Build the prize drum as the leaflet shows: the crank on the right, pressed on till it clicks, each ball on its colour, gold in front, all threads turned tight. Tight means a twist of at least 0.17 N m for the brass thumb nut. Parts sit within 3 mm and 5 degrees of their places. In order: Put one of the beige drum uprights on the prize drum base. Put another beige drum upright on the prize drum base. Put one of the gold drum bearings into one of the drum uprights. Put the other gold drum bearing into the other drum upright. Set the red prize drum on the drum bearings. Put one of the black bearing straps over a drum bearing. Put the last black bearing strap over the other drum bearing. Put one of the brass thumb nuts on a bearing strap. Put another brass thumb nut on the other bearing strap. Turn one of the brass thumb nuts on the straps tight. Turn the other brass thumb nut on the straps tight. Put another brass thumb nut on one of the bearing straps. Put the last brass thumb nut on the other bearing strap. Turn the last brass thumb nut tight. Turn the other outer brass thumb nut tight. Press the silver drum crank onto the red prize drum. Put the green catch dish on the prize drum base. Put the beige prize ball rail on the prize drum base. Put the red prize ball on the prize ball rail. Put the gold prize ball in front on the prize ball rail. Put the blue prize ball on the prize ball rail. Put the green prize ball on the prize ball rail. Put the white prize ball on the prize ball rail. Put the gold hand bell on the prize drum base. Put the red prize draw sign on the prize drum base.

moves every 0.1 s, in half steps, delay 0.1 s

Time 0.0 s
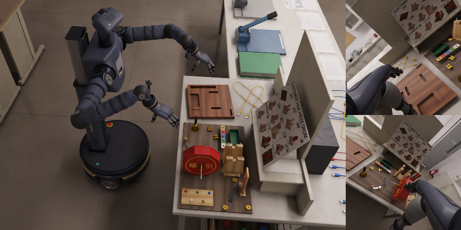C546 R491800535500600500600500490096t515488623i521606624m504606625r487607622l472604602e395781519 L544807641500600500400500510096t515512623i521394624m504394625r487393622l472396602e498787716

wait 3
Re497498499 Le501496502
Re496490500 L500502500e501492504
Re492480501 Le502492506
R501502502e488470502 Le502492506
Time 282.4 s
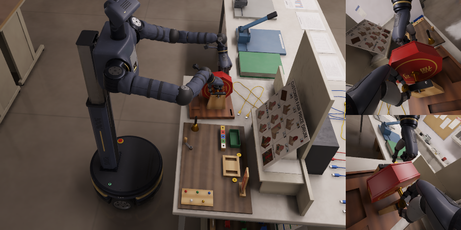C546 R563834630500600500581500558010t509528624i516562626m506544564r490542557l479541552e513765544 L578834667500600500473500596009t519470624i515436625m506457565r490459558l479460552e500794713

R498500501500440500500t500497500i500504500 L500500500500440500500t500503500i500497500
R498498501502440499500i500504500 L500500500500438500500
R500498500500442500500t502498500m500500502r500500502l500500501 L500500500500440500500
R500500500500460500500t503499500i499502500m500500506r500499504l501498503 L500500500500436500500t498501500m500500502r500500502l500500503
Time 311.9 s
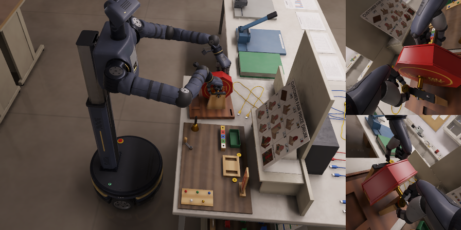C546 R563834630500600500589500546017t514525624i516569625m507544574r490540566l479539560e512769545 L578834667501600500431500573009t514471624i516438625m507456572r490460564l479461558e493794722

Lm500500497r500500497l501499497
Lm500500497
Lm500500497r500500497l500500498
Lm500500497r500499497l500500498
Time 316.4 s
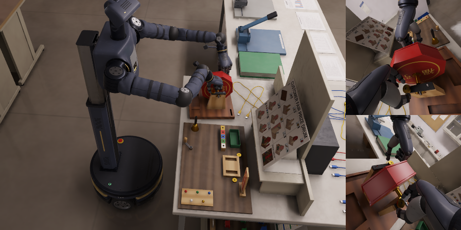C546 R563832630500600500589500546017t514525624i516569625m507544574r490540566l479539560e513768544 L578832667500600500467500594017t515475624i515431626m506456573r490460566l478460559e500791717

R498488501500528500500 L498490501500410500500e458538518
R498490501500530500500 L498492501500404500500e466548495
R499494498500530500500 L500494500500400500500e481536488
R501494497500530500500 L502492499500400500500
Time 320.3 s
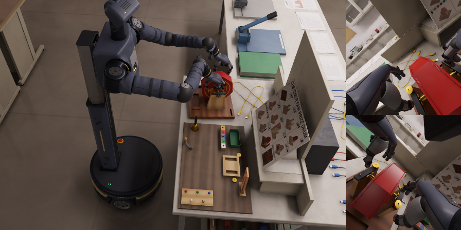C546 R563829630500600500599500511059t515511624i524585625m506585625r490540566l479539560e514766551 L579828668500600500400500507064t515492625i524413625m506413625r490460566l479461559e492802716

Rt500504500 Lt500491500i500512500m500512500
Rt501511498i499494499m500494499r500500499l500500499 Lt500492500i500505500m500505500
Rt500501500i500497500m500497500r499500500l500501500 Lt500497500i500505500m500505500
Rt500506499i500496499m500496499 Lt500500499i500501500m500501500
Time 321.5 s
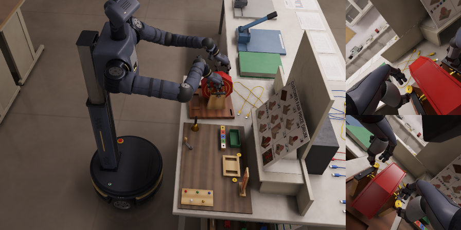C546 R563829630500600500599500511029t515525624i524569625m506569625r490540566l478540559e514766551 L578828668500600500400500507031t515476624i523430625m506430625r490460566l479461560e492802716

hold
hold
R500502500
hold
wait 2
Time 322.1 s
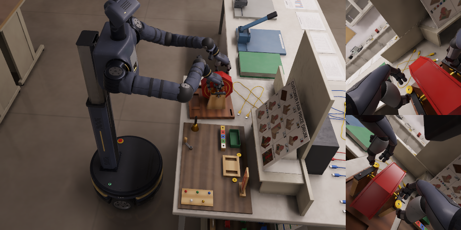C546 R563829630500600500599500511032t515523624i524570625m506570625r490540566l479539560e514767551 L579828668500600500400500507032t514477624i523429625m506430625r490460566l479461560e492802716

L499502498
hold
hold
R500500500500492500500
R500502500500480500500 L500502500500502500500
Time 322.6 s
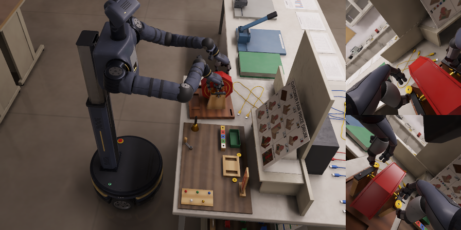C546 R563829630500600500599500512032t515523624i524570625m506570625r490540566l479539560e514767551 L579828668500600500400500507032t514477624i523429625m506430625r490460566l479461560e492802716

R499504498500466500500 L500504500500504500500
R497506499500456500500 L500506500501506502500
R500508500500448500500 L498506501501506502500
R498508501501442502500e494496472 L500506500500506500500
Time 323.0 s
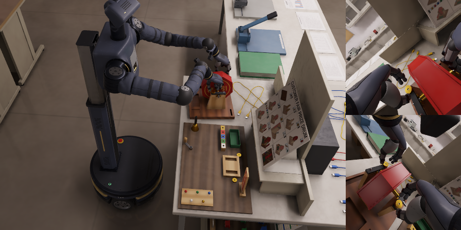C546 R563830630500600499592500539032t515523624i524570625m506570625r490540566l479539560e513767546 L579830668500600500400500510032t514477624i523429625m506430625r490460566l479461560e492802716

R500510500501440502500e497490480 L500510500499506498500
R500512500502438499500 L500512500500506500500
R500512500502454499500 L498514501500506500500
R502510499 L500512500
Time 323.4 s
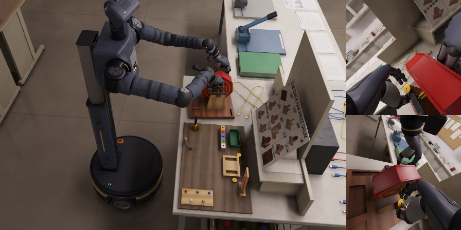C546 R563832630500600500566500575032t515523624i524570625m506570625r490540566l479539560e512766542 L579832668500600500401500515032t514477624i523429625m506430625r490460566l479461560e491802717

R500510500500496500500 L498510501
R498506501 L500506500
hold
L499500498
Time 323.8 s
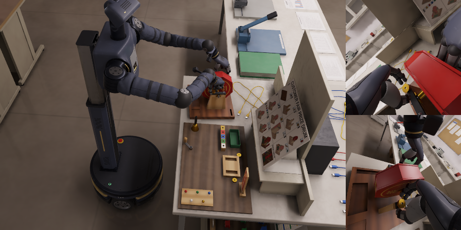C546 R563834630500600500563500578032t515523624i524570625m506570625r490540566l479539560e512767542 L579834668500600500401500515032t514477624i523429625m506430625r490460566l479461560e490803717

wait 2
Lt501499500m500501500
Lt501495500i500504500m500505500
L500500500
Lt500496500i500504500m500505500
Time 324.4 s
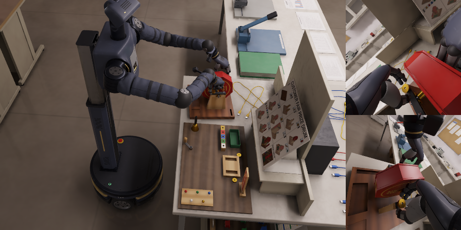C546 R563834630500600500563500578032t515523624i524570625m506570625r490540566l479539560e512767542 L578834668500600500401500515030t515475624i523430625m506431625r490460566l479461560e490803717

Lt500496500i500504500m500505500
Lt500501500i500504500m500505500
Li500504500m500505500
R500502500 Li500504500m500503500
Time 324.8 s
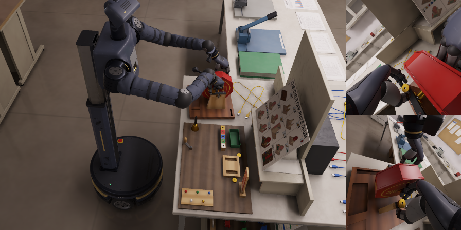C546 R563834630500600500563500578032t515523624i524570625m506570625r490540566l479539560e512767542 L578834668500600500401500515020t515472625i523436625m506438626r490460566l479461560e490803717

Li500504500m500500499
Lt500498500i500500499m500502499
Lt501488497i499504498m500506497r500500498l500500498
Lt501480494i499508497m500510496r500500497
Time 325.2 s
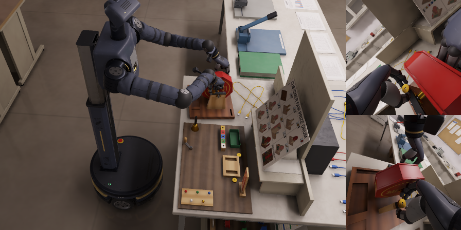C546 R563834630500600500563500578032t515523624i524570625m506570625r490540566l479539560e512768542 L579834668500600500401500515020t515473624i524438625m506439625r490460566l479461560e490803717

Lt502478493i499510497m499511495r500500497l501500497
Li498511497m499512495r500500497
Lt502478493r500500497l501499498
Lr500500497l501499498
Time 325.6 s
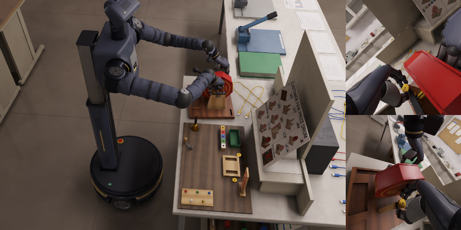C546 R563834630500600500563500578032t515523624i524570625m506570625r490540566l479539560e512768542 L579834668500600500401500515016t515471624i524439625m506441625r490460563l479461556e490803717

Lr500500497l500500498
Lt503477492i499511496r500500497l500500498
L500500500500514500500t503476492i499512496m500512495l500500498
L499500498500536500500t503476491m499512494r500499497l500499498
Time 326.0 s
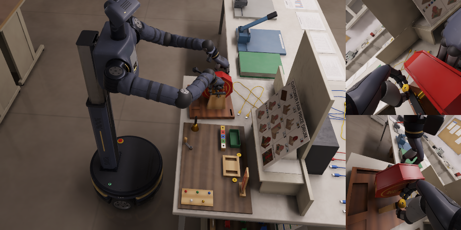C546 R563834630500600500563500578032t515523624i524570625m506570625r490540566l479539560e512768542 L579834668500600500401500517016t515471624i524439625m506441625r490460559l479460554e490803717

L497500499500550500500m499512494l500499498
L497500499500554500500t500480493i498510496m499510495
L499498498500556500500
L499498498500556500500t496482494i498511496m501509496r499498499l500499499
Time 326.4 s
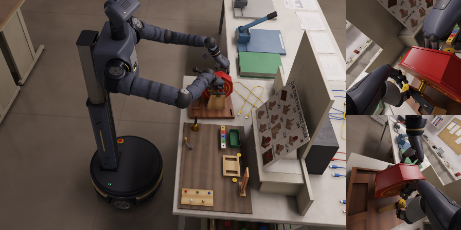C546 R563834630500600500563500578032t515523624i524570625m506570625r490540566l479539560e512768542 L578834668500600500414500552014t520469624i524438625m505443624r490459557l478459552e490799720

L499498498500540500500t494479493i497513496m501509496
L497498499498518501500t492476491i497515495m500510496
Lt492473489i497517494m500511495
Lt491473489
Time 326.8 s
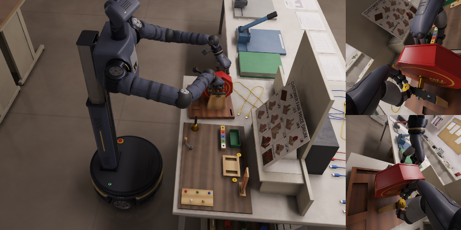C546 R563834630500600500563500578032t515523624i524570625m506570625r490540566l479539560e512768542 L579834668500600499429500570013t522469624i523438625m505444625r490457556l478458551e492797720

hold
Lt490473489
hold
hold
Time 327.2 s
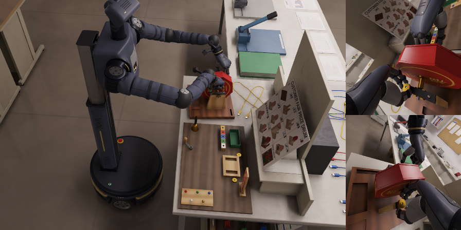C546 R563834630500600500563500578032t515523624i523570625m506570625r490540566l479539560e512768542 L579834668500600499429500570013t522469624i524438625m506444625r490457556l478458551e492797720

Lt494481493i498512496m500507496
Lt497494499i499503499m500502499
Lt500501500i500499500m500499500
Ri501501501 Lt500502500i500498500m500498500
Lt499503500i500497500m500497500
L497500497t499504500i500496500m500495500
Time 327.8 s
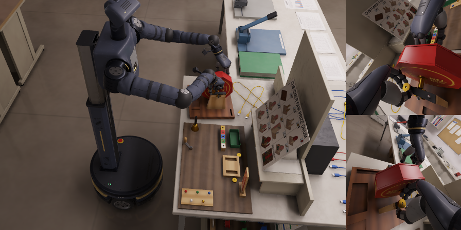C546 R563834630500600500563500578032t515523624i524570625m506570625r490540566l479539560e512768542 L579834668500600499429500570017t523471624i524436626m506442625r490457556l478458551e492797720

Lt496507500i499493499m501487500r500502503l500501501
Lt495504500i500496500m501486500r500502506l501502505
Ri499500499 Lt495502500m501491500r500501505l500502504
Lt496500500i500501500m500499500r500500503l501502506
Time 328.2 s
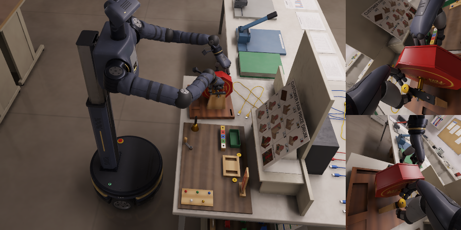C546 R563834630500600500563500578032t515523624i524571626m506570625r490540566l479539560e512768542 L578834667500600499429500570032t519477624i524429625m506431625r490459559l478459552e492797720

Lr500500502
Lr500500502l501500504
Lr500500502
Lr500500502l500500501
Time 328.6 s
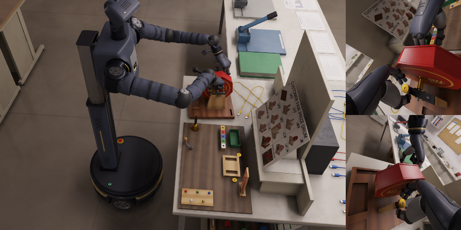C546 R563834630500600500563500578032t515523624i523571625m506570625r490540566l479539560e512768542 L578834667500600499429500570032t515477624i524430625m506430625r490459563l479461559e492797720

Lr500500502
Rt500505500i500496500m500495500
Lr500500501
Ri500496500m500495500
Rt500501500i500496500m500501499
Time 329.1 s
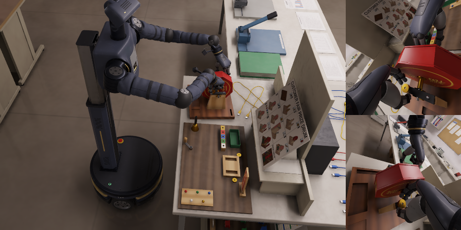C546 R563834630500600500563500578025t515527624i523567625m507568626r490540566l479539560e512768542 L578834667500600499429500570032t515477624i524430625m506430625r490459565l478461559e492797720

R499500498t500499500i500496500m500501499
Ri500496500
Ri500496500
Ri500496500
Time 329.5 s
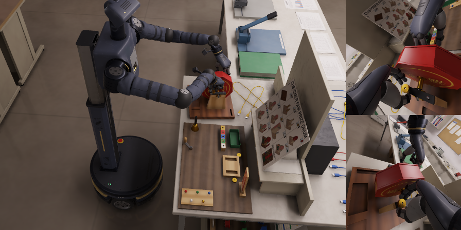C546 R563834630500600500563500578025t515526624i524563625m507568625r490540566l479539560e512768542 L578834667500600499429500570032t515477624i524430625m506430625r490459565l478461559e492797720

Rt501504500i500499500m500499500
Rt502514497i499495498m500494498r500500498l500501498
Rt503524492i498490496m499489496r500500497l500500497
Rt502520493m499491497l501500497
Rt501514495i499491497m500495498r500500497l501500497
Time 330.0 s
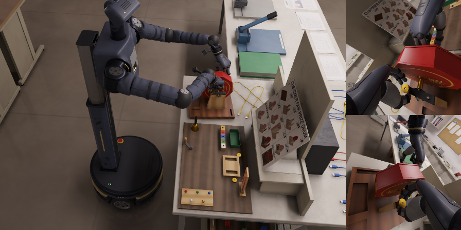C546 R563834630500600500563500578017t515531624i524561625m506564624r490540565l479539558e512768542 L578834667500600499429500570032t515477624i524430625m506430625r490459565l478461559e492797720

Rt502516494i498490496m500494498r500500497
Rr500500497l500500498
Rt502519494i498489496m500492497r500500497l500500498
Rm500492498l500500498
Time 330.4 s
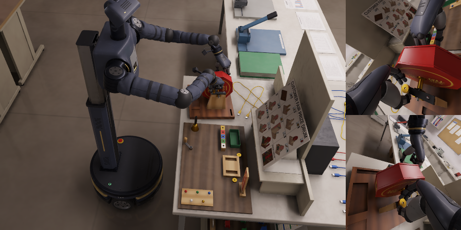C546 R563834630500600500563500578016t514531623i523561625m506564624r490540561l479539555e512768542 L578834667500600499429500570032t515477624i524430625m506430625r490459565l478461559e492797720

Rr500501497l500501498
hold
R502498499
Rr499501498l500501499
hold
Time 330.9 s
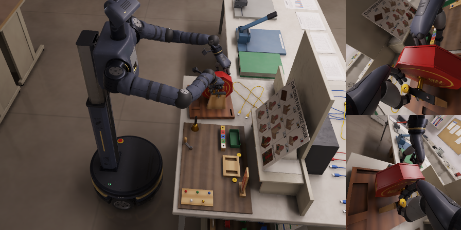C546 R563834630500600500563500578016t514531624i524560625m506564624r490541558l479540553e512768542 L578834667500600499429500570032t515477624i524430625m506430625r490459565l478461559e492797720

hold
R502498499500522500500t503519494i498489497r500502499l500501499
R502498499500544500500
R502500499500552500500
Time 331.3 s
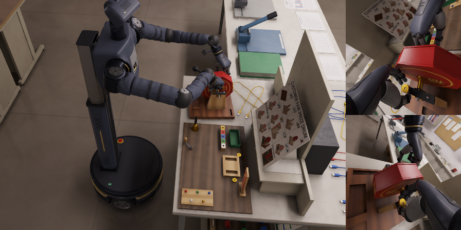C546 R563834630500600500571500570016t513531624i524560625m506564625r490542556l478542551e512767542 L578834667500600499429500570032t515477624i524430625m506430625r490459565l478461559e492797720

R502500499500552500500t505521493m500491496
R502500499500552500500t505524491i498490496m499489495e505500524
R502500499500548500500t503524490m499488494
R502500499499530498500t504526490m499487494
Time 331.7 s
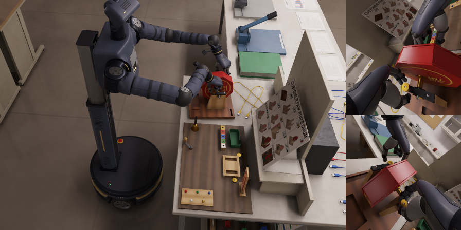C546 R563834630500600500592500538012t514533623i523555624m506564624r490543556l478542551e513768545 L578834667500600499429500570032t515477624i524430625m506430625r490459565l478461559e492797720

Rt505526489m500485493
R501502497498502501500t507527489i499494498m499482493
hold
hold
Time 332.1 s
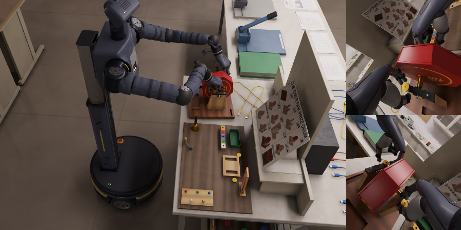C546 R563834630501600500596499530010t513533623i523552623m506565625r490543556l478542551e513768548 L578834667500600499429500570032t515477624i524430625m506430625r490459565l478461559e492797720

hold
Rt506528488i499496499m500480491
Rt499520491i498491497m501488495
Ri497488496m500490496
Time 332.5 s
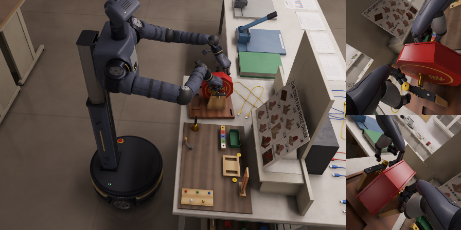C546 R564834630501600500596500529000t520546620i524555624m505557623r490543556l478542551e513768548 L579834668500600499429500570032t515477624i524430625m506430625r490459565l478461559e492797720

Ri497486495m500490496
Rt499517492m499489495
Ri497485494m500488495
Rt499518491
Ri496485494m500487495
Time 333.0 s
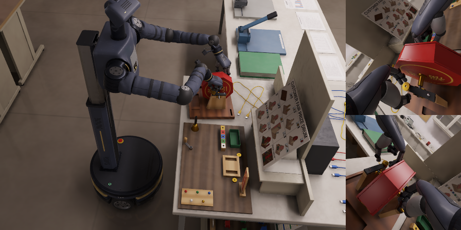C546 R564834631501600500596499529000t519547620i524554625m506557624r490543556l478542551e513768548 L579834667500600499429500570032t515477624i524430625m506430625r490459565l478461559e492797720

Rt499519490i496484493m499487494
hold
hold
hold
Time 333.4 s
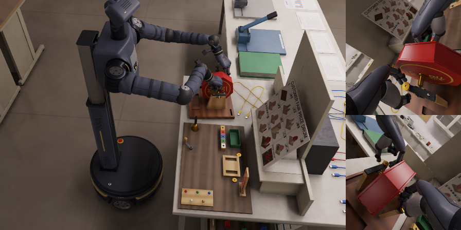C546 R564834631501600500596499529000t518548620i524554625m508556624r490543556l478542551e513768548 L579834668500600499429500570032t515477624i524430625m506430625r490459565l478461559e492797720

Rt501518491
hold
Rt500509495i497491496m498493496r500499502l500499501
Rt499491501i499504499m500504499r500496504l501497503
Rt498477504i500514500m500512501r500498508l501498507
Rt498475504i501514500m500514501r500499505l501499505
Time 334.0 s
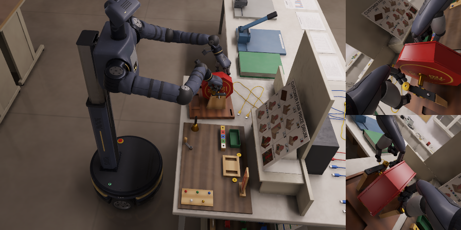C546 R564834631501600500596499530000t518547620i524556625m507558624r490540559l478540553e513768548 L579834668500600499429500570032t515477624i524430625m506430625r490459565l478461559e492797720

Rt496476504i500511501m499511502r500500503l500500503
Rt495481502m499504500r500500502l500500502
Ri499502500m499500500r500500502
Rt500501500m500499500r500500502l500500502
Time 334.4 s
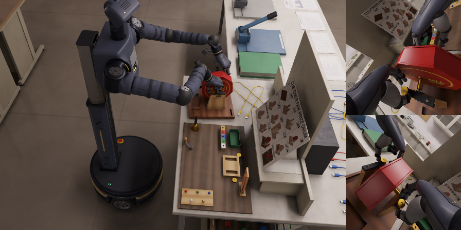C546 R563834630501600499596500529036t514519624i524569626m506570625r490540564l478539558e513768548 L578834667500600499429500570032t515477624i524430625m506430625r490459565l478461559e492797720

Rt501505500r500500502
Rt501506500
hold
Rl501500500
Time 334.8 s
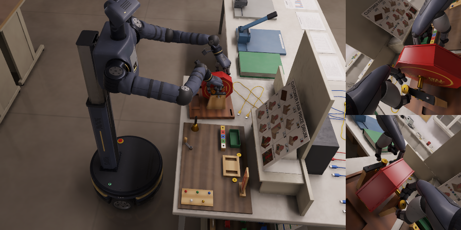C546 R563834630500600499596500529032t515523624i524570625m506570625r490540566l478539559e513768548 L578834667500600499429500570032t515477624i524430625m506430625r490459565l478461559e492797720

hold
hold
hold
R498500501
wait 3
R499492498t500493500i500508500m500508500 L500492500
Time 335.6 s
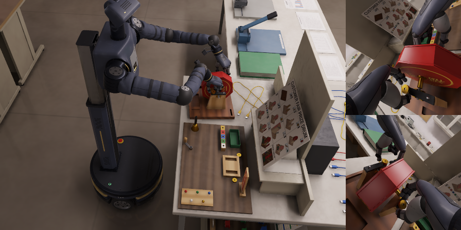C546 R563834630500600499596500530032t515523624i524570625m506570625r490540566l479539559e513769548 L578834667500600499429500570032t515477624i524430625m506430625r490459565l478461559e492797720

R499480498t500484500i500516500m500516500 L499482503
R501462491t500477500i500523500m500523500 L502464510
R501444487500496500500 L506452521502498499500
R504430482497488499500 L517452541502494499500
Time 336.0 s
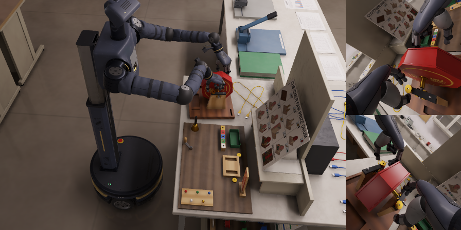C546 R563828629500600499595500530069t515505625i524589626m507589626r490540566l479539559e513766546 L579828669500600500429500570032t515477624i524430625m506430625r490459565l478461559e493796721

R504424482496482500500 L526462554500490500500
R505428492495476498500e499448481 L538478563498488501500
R505436502492470496500e501452491 L543492565500486500500
R498452518492466496500 L534498551500488500500
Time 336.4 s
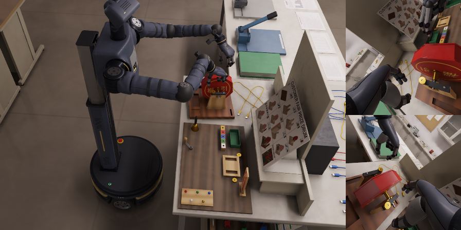C546 R564811626503600495588499547080t515499624i524594625m506594625r490540566l479539559e513754541 L586822683500600500423500563032t515477624i524430625m506430625r490459565l478461559e496790722

R492466531494466496500 L523498534500492500500
R487478539493466494500 L510500515t500499500
R486482543493466494500
R486488543493466494500 L500500500
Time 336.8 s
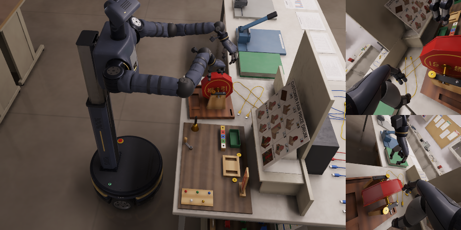C546 R563805633508599492575499566080t515499624i524594625m506594625r490540566l479539559e514752544 L590821687499600499420500561032t515477624i524430625m506430625r490459565l478461559e497789722

R487494541495466493500
R490502531495466493500
R493508522495466493500
R497512514497468492500e501508504
